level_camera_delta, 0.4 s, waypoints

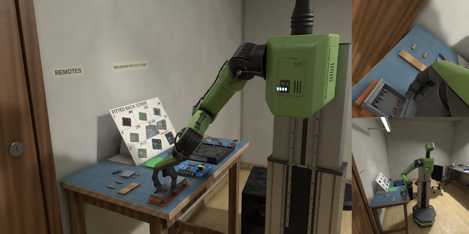R -55 497 1022, 0 100 0, -87 0 49, 42, tips 15 17 124, 23 74 125, 6 73 125, -10 43 56. Base. Camera 534, -1 22 98, 100 3 0

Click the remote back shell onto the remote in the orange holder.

R500510501500500500485t502538488i499480495m499480494r500500500 B500500500
